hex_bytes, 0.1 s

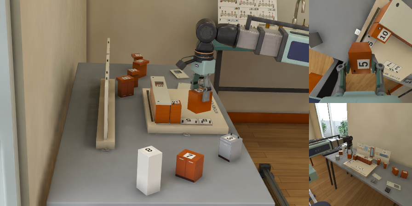R 190 606 1631, 0 100 0, -56 0 83, 49. Camera 717, 2 37 93, 100 -5 0

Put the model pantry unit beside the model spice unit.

80E83C7F07FB7FA8E8965
